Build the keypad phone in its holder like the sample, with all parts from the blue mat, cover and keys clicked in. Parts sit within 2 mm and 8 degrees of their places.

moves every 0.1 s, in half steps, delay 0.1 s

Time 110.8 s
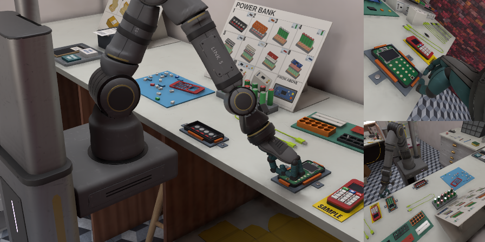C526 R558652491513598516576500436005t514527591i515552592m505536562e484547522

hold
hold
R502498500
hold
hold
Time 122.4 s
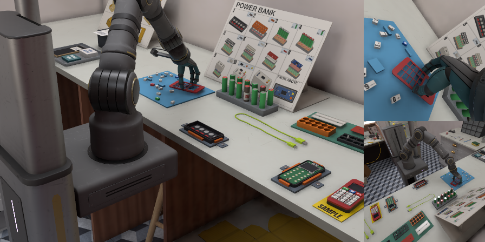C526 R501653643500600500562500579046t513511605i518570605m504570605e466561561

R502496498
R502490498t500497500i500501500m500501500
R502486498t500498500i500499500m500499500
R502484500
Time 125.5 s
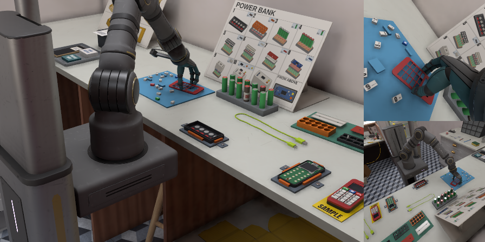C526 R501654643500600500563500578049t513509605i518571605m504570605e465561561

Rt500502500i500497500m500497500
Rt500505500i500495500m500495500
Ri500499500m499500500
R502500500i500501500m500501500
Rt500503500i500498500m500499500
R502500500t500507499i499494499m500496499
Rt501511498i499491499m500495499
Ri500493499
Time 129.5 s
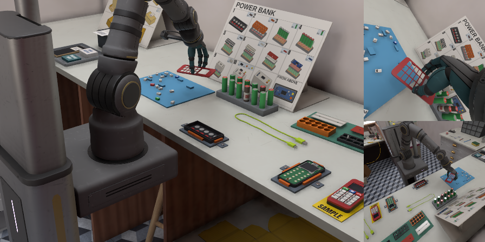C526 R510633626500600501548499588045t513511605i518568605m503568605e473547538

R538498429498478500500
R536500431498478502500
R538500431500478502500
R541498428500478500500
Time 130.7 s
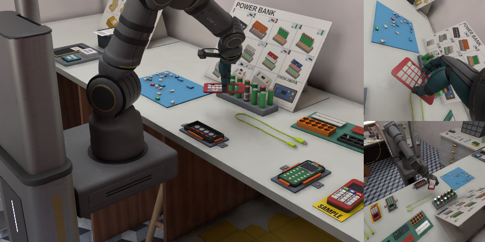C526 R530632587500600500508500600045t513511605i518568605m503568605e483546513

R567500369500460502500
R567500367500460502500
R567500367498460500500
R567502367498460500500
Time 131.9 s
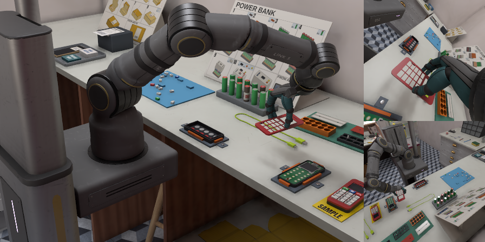C526 R560633527500600501447499585045t513511605i518568605m503568605e503566491

R535546437498480500500
R523550461498488500500
R512550480
R506542491
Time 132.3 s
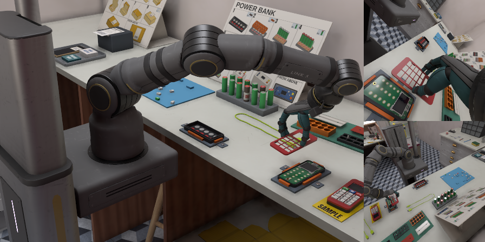C526 R566639515499600501437499578045t513511605i518568605m503568605e510576490

R502534498498498500500
hold
hold
hold
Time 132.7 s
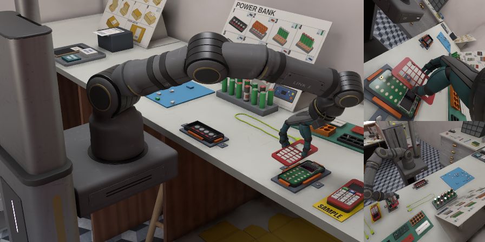C526 R567645514499600500436499577045t513511605i518568605m503568605e511579490

hold
hold
hold
R500500502
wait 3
R498498502
R496498501
hold
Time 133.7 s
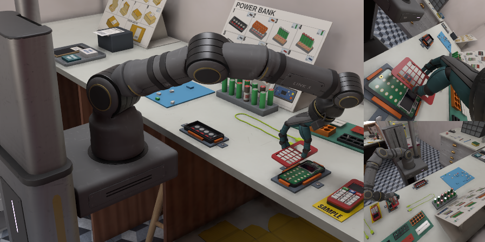C526 R567646514499600500436500577045t513511605i518568605m503568605e511579490

hold
hold
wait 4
R504504489495502495500
R508510477491502492500
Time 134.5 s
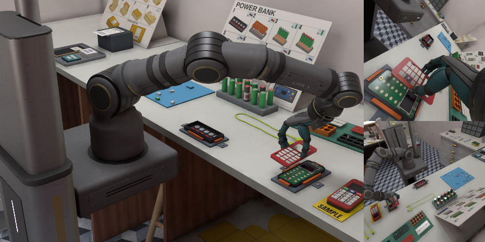C526 R567645514499600500436500577045t513511605i518568605m503568605e511578490

R512514467486502489500
R514514464484502489500
R515514462484502489500
R514514464484502489500
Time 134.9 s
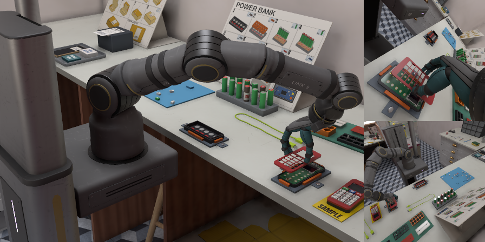C526 R568647509504600493437508577045t513511605i518568605m503568605e511578490

R511516473
R505516485
R503514494
R500510498498500500500
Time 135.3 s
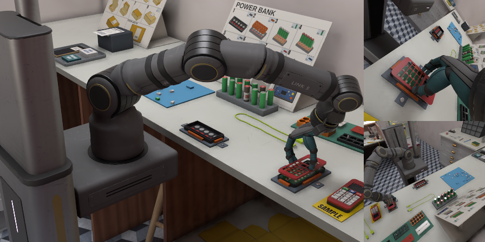C526 R570650505508599487438515577045t513511605i518568605m503568605e510577489

R500508500
hold
R500504502
hold
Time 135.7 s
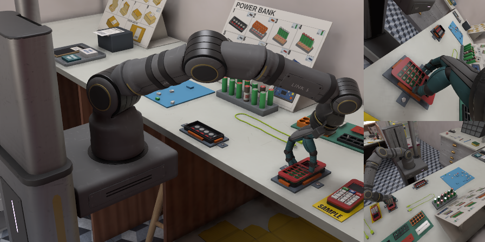C526 R570651505508599487438516577045t513511605i518568605m503568605e511578489

R500502500
R500502500
hold
hold
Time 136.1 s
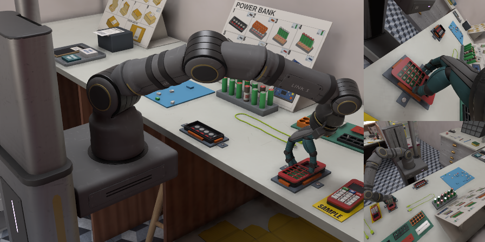C526 R570652505508599486438516577045t513511605i518568605m503568605e511578489

hold
Rt500509499i499495500m500497500
R502498502t500503500i500498500m500499500
R502496502t500499500i500501500m500501500
R502494500t500504500i500499500m500499500
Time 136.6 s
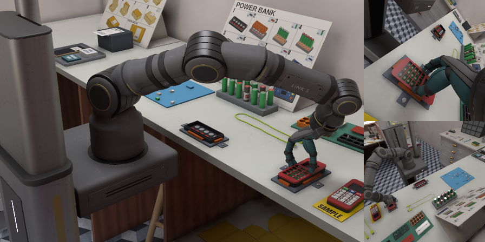C526 R570652505508599486438516577046t513510605i518568605m503568605e511578489

R502492498507498505500t501510499i500495500m500498500
R503490494515498509500t501514498i499492499m500496499
R503492492522500514500t501514497i499490499m500495499
R504492490524500514500t499500500i500498500m500496500
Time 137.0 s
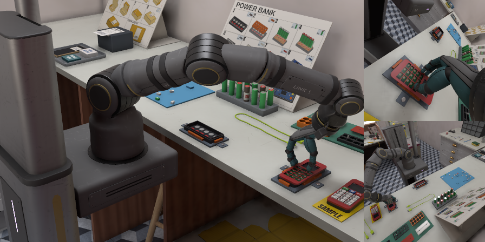C526 R570651504506599491437511577031t514521604i517562605m503566605e511579489

Rt499499501i500498501m500496501
Rt499498502i501497501m500497501
R500498500504500503500t500501501m500496501
Rt500503500i500495500m500495500
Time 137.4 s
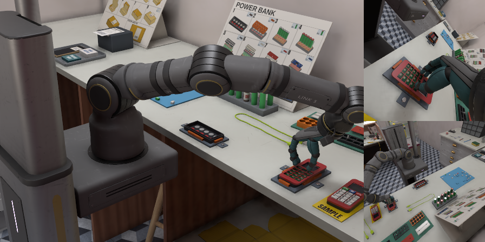C526 R571650504500600500437501578026t513522604i518558605m503561605e513585488

Rt500505500i500494500m500495500
R500500500i500494500m500494500
Rt500504500i500494500m500495500
Rt500504500i500494500m500494500
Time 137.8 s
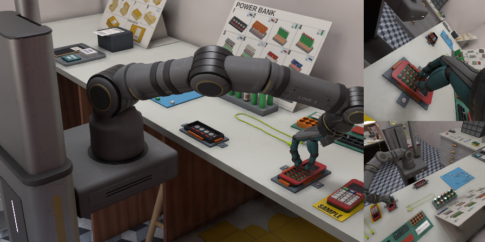C526 R570650504500600500437500578015t513526605i518551606m503555606e514585488

Rt500504500i500494500m500494500
Rt500504500i500494500m500494500
Rt500505500i500495500m500494500
Rt500505500i500496499m500494500
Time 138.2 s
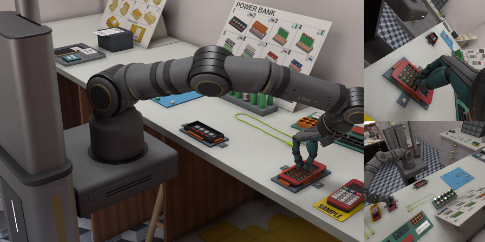C526 R570650503500600500437500578003t513531605i518545606m503548606e514585488

Rt500505500m500495499
Rt500503499i500497499m500498499
Rt500506498i499498499m500498499
hold
hold
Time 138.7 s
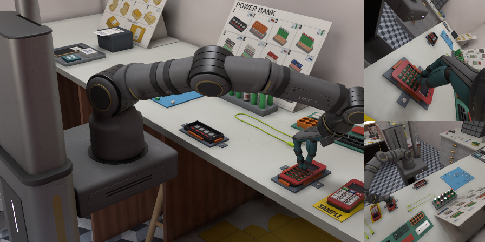C526 R570650503500600500437500578000t512533605i517540605m503542605e514585488

R504498501500496500500t501505499i500499500
R506498501500494500500t501497500i501507502m500508501
R506498501500494500500t501484501i501521502m500519502
R502500500500496500500t501476500i501525501m500522501
R500502500t500479499i500523498m500520499
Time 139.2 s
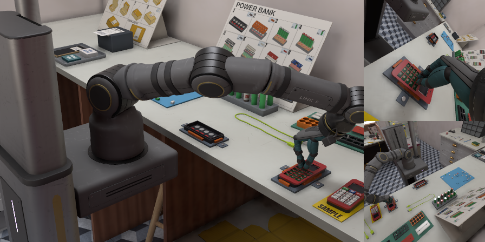C526 R571650503500600500435500576006t512530605i518547607m503549606e514586489

R500506500m500513499
R500510500
R502510502i500502500
R502508502
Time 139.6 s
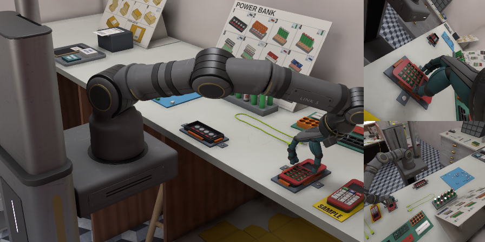C526 R571650503500600500435500576048t512510604i518570605m503570605e515587489

R500506502
R500504500
hold
hold
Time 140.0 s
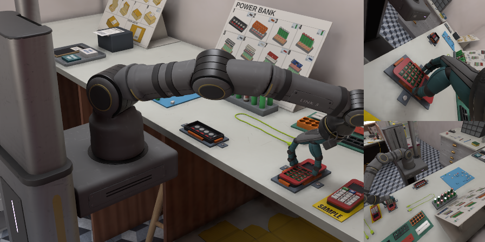C526 R571652503500600500435500576049t512509604i518570605m503570605e515587489

Rt501506501i500495500m500495500
hold
Ri500495500m500495500
Rt500505500i500495500m500499500
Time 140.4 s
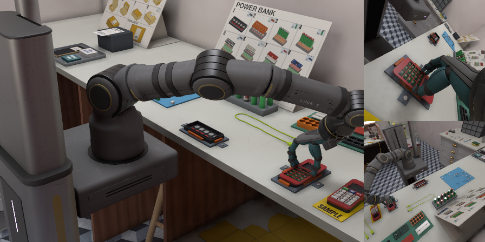C526 R571652503500600500435500576043t513512605i518567605m503568605e515588489

Rt500499500i500495500
Rt500502499i500498499m500498499
Rt500507499i500495499m500497499
Rt501512498i499493499m500496499
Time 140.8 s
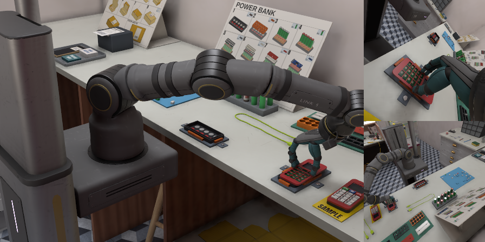C526 R571652503500600500434500576041t513512605i518564605m503567605e515588489

hold
hold
hold
hold
hold
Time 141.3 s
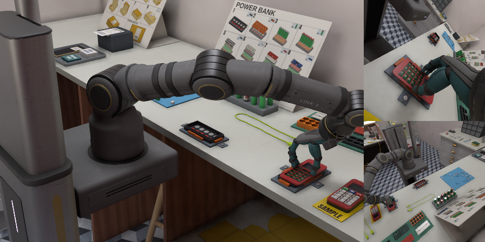C526 R571652503500600500434500576041t512512605i518565605m503567605e515588489

R500498502
hold
hold
R500496500
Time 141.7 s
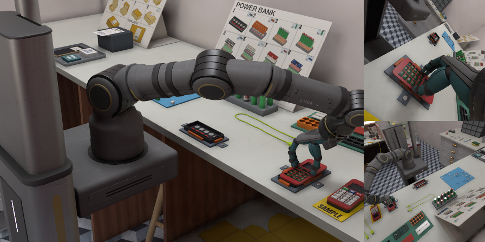C526 R571652503500600500434500576041t512512605i518565605m503567605e515587489

hold
R500496500
hold
hold
hold
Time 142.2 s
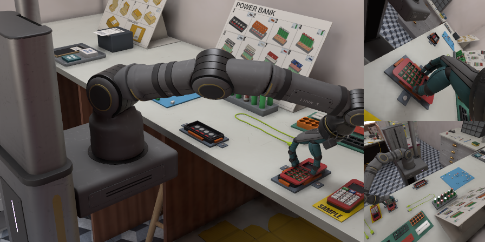C526 R571651503500600500435500576041t513512605i518565605m503567605e515587489

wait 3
R497498504500502500500
R493496507498506500500
R493498507
hold
R500502502500502500500
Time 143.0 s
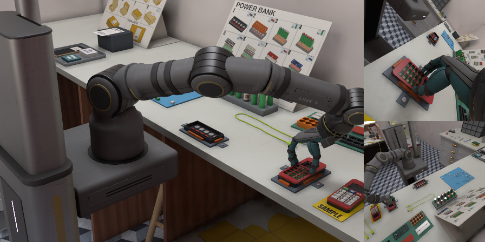C526 R570651504500600499436501577041t513512605i518565605m503567605e514586489

hold
R500502500
R500502500
hold
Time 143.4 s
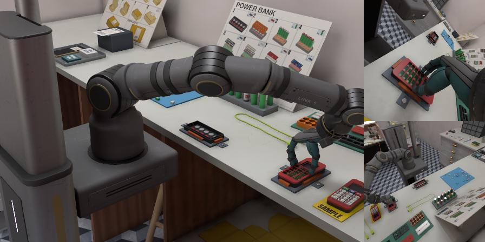C526 R570651504500600499437501577041t513512605i518565605m503567605e514585489

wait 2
Ri500493499
Rt501508499i500496499m501498499
R500498502t500501500i500501500m501501500
R500494502t500503500i500498500m500499500
R500490498t501508499i500495499m500497500
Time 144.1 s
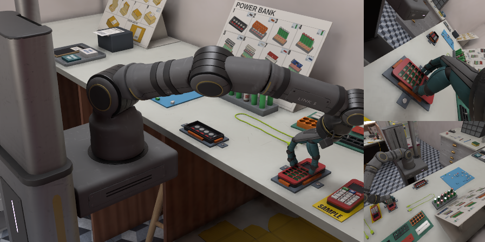C526 R570651504500600500437500577042t513512605i518565605m504568605e514586489

R501488496t501513498i500491498m500495499
Rt501515497i500490498m500495499
R500494498
Rt501510498i499494499m500495499
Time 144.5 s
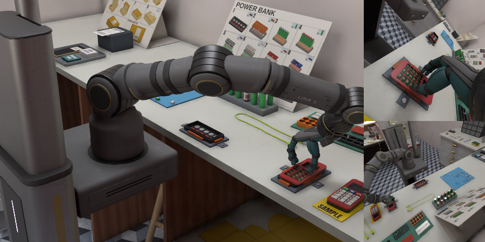C526 R570650504500600500437500577029t513520603i518559604m504564605e514585489

Rt499493502i500504502m500501501
Rt499496503i500500502m500497501
Rt499497502m500497501
Rt500503501i500495500m500495500
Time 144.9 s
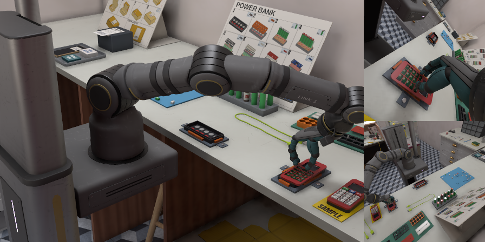C526 R570650504500600500437500577025t513523604i518558605m503562605e513585489

Rt500505500i500494500m500495500
Rt500505500i500495500m500495500
Rt500505500i500495500m500495500
Rt500504500i500494500m500495500
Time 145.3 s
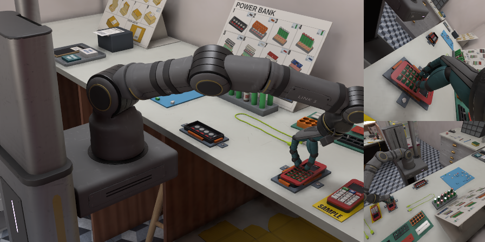C526 R570650504500600500437500577014t513527605i518551606m504556605e513585489

Rt500504500i500494500m500495500
Rt500505500i500494500m500495500
Rt500505500i500495500m500495500
Rt500505500m500495500
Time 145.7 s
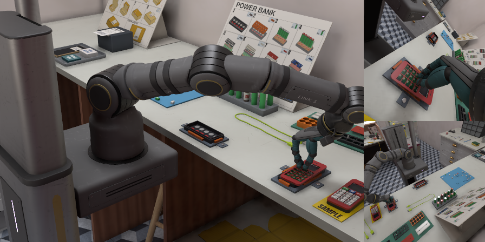C526 R570650504500600500437500577003t513532605i518545606m504550605e513585489

Rt500504500m500495500
Rt500499500i500501500m500499500
R504498501500494500500t500493500i500510501m500506500
R506498499500488500500t500487499i500512500m500513500
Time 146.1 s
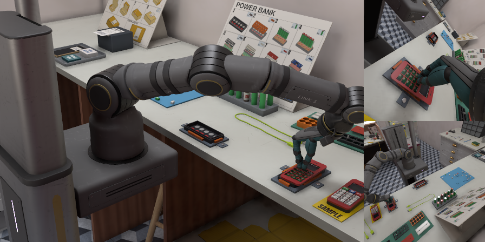C526 R570650504500600500437501577000t513534605i518544606m504544605e513585489

R508498499502486500500t500483500i500517500m500515500
Rt500482500i500518499m500515500
R502502500t500485500i500515499m500515500
R500506500m500510500
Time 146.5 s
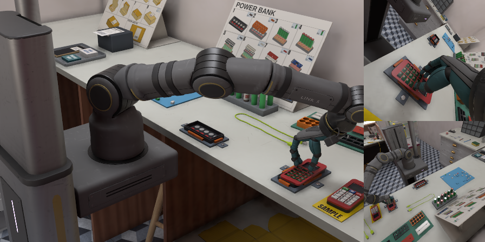C526 R571650503500600500432500574030t513518605i518561606m504560605e515587490

R500510500
R500510500
R500510500
R500508500
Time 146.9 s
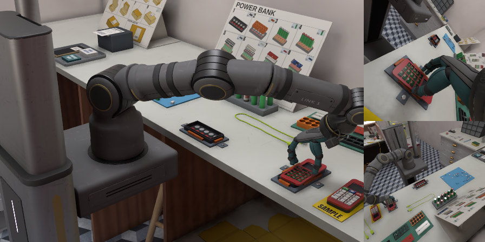C526 R571651503500600500432500573049t513509605i518570605m503570605e515588490

hold
hold
Rt500503500i500498500m500498500
Rt500506500i500495500m500495500
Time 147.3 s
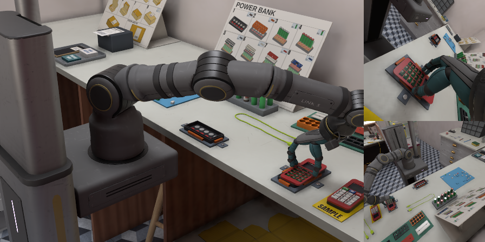C526 R571652503500600500432500573049t513509605i518570605m503570605e516589490

Ri500495500
Ri500495500m500495500
Rt500504500i500495500m500499500
Rt500500499i500499500
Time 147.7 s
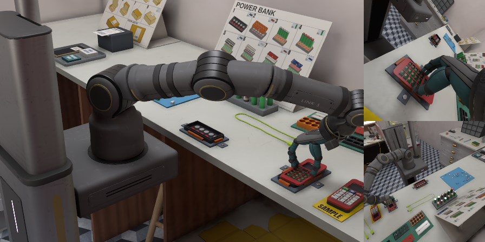C526 R571652503500600500432500573041t513512605i518565605m503567606e515588490

Rt500505499i500497500m500498499
Rt501509499i500495499m500496499
Rt501512499i500493499
hold
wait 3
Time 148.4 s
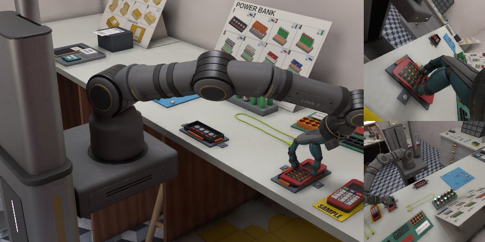C526 R571652503500600500432500573041t512512605i518565605m504567605e515588490

R500498502
hold
hold
R500498500
R500496500
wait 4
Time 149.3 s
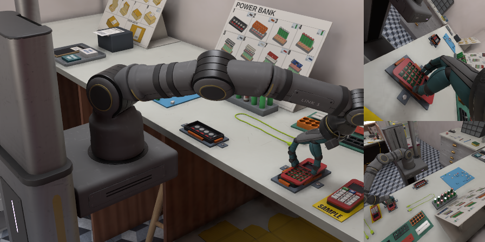C526 R571651503500600500432500573041t512512605i518565605m504567605e515588490

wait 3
R495496503498508500500
R491496507498514500500
R491498507498514500500
R495500505500510500500
hold
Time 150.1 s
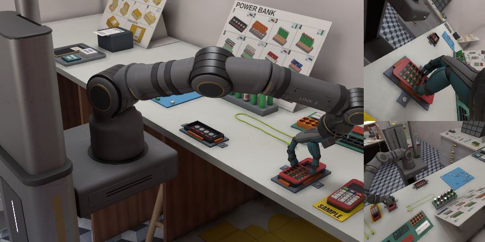C526 R570651504500600500435500576041t512512605i518565605m504567605e514586489

R500502502
hold
hold
hold
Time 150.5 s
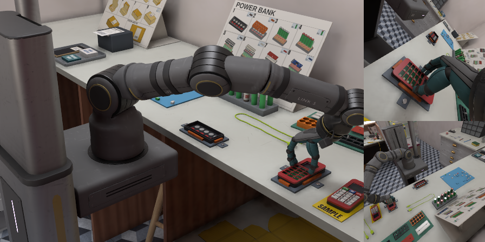C526 R570651504500600500437500578041t512512605i518565605m504567605e514585488

R500502500t501511498
Rt501508499i499496500m500497500
R500498500t500501500i500501500m500501500
R500494500t500503500i500499500m500499500
R502490498t501509499i500495499m500497499
